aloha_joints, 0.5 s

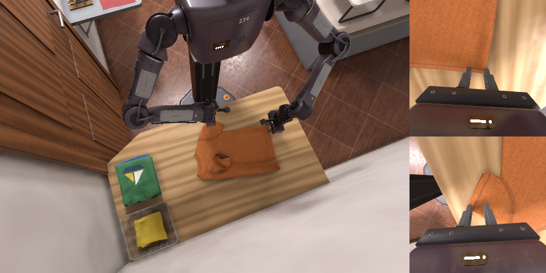R joints 47 41 -99 113 -58 -44 72, 249 -100 35, 2 7 -100, 98 -20 0, 26. L joints 45 45 -79 93 -65 -27 26, 394 185 34, -1 -7 -100, -98 20 0, 28. Torso joints 846. Base. Camera 605 -276 1159, -24 10 -96, 34 94 1
[0.792, 0.793, -1.377, 1.626, -1.142, -0.476, 0.449, 0.26, 0.813, 0.718, -1.735, 1.980, -1.017, -0.761, 1.257, 0.24, 0.846, 0.000, 0.000, 0.000]

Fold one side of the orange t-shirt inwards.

[0.778, 0.785, -1.385, 1.605, -1.116, -0.480, 0.428, 0.26, 0.799, 0.714, -1.748, 1.956, -0.976, -0.767, 1.222, 0.24, 0.846, 0.000, 0.000, 0.000]
